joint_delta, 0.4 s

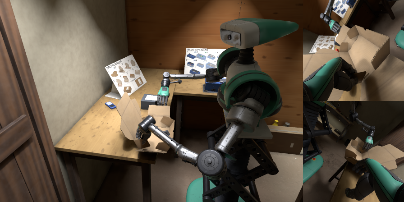R joints 24 54 -22 87 106 -83 -84, 428 -267 871, 0 24 -97, -1 97 24, 57, tips 15 11 124, 21 83 125, 4 83 125, -12 84 122, -27 85 109. L joints 35 43 -40 101 73 -63 -64, 491 124 862, 32 0 -95, 0 100 0, 0, tips 16 -39 124, 22 -52 126, 4 -52 125, -13 -51 122, -27 -49 109. Torso joints 292. Base. Camera 262 979 1572, 18 -87 -46, -98 -20 -1

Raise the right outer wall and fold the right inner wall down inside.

R500500500500500500500499i500500500r500500500l500500500 L421541506587402613527500t501481492i498511496m501504498r501503499l499499500 B500500500
